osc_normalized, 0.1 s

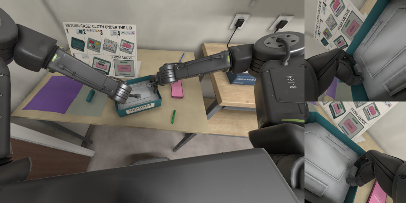R 514 -63 878, -4 10 -99, 98 20 -2, 28, tips 13 12 105, 13 67 106, 5 37 57, -9 34 51, -18 34 46. L 475 134 875, 2 28 -96, -98 -20 -7, 26, tips 12 -12 104, 12 -66 105, 5 -36 58, -9 -34 51, -19 -34 45. Base. Camera 124 -9 1350, 54 -7 -84, -12 -99 0

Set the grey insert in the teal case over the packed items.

[0.000, 0.000, 0.036, 0.000, 0.000, 0.000, 0.32, 0.000, 0.000, 0.000, 0.000, 0.000, 0.000, 0.001, -0.001, 0.007, 0.000, 0.000, 0.000, 0.003, -0.004, 0.009, 0.000, 0.000, 0.035, 0.000, 0.000, 0.000, 0.34, 0.000, 0.000, 0.000, 0.000, 0.000, 0.000, 0.000, 0.000, 0.000, 0.000, 0.000, 0.000, 0.000, 0.000, 0.000, 0.000, 0.000, 0.000]
